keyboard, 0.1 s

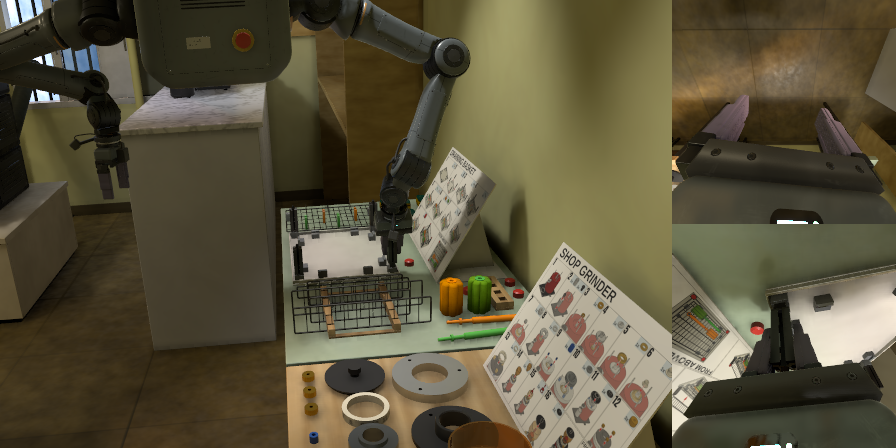R 121 667 1639, -3 92 40, -100 1 -10, 27. L -629 491 1722, 0 100 0, 10 0 100, 94. Base. Camera 742, -2 34 94, 100 4 0

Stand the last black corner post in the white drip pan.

R> a1 f3 w1 x27
